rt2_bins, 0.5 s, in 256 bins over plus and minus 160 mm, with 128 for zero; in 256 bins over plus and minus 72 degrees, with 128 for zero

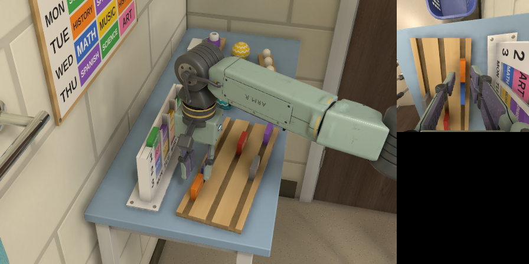R 670 290 77, 0 0 -100, 100 5 0, 29. Base. Camera 393 966 757, 30 -72 -62, -92 -39 1

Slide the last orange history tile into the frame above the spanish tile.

0 129 128 108 128 128 128 255 128 128 128
